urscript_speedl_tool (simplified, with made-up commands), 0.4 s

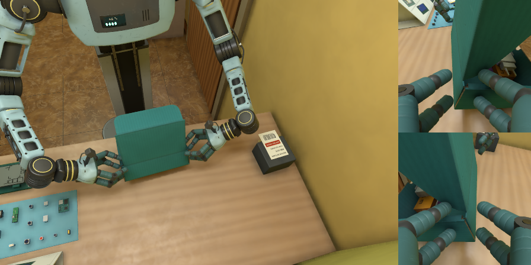R -173 792 320, 81 50 30, 42 -14 -90, 29, tips 18 -23 131, 19 23 131, -19 22 131, -19 -19 129. L 52 793 398, -83 50 -26, -21 15 97, 30, tips 19 24 131, 19 -22 131, -19 -22 131, -19 19 129. Base. Camera 915, 9 86 51, 99 -11 0

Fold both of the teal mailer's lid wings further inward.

right: speedl(in_tool([0.006, -0.001, 0.012, -0.10, 0.04, 0.17]), a=5)
right: rq_move(193)
right: set_thumb([0.002, 0.003, 0.001])
right: set_index([0.000, 0.000, 0.000])
right: set_middle([0.000, 0.000, 0.000])
right: set_ring([0.000, -0.010, 0.003])
left: speedl(in_tool([0.006, 0.002, 0.013, 0.09, 0.06, -0.17]), a=5)
left: rq_move(189)
left: set_thumb([0.000, 0.000, 0.000])
left: set_index([0.000, 0.000, 0.000])
left: set_middle([0.000, 0.000, 0.000])
left: set_ring([0.000, 0.008, 0.005])
set_base([0.000, 0.000, 0.000])
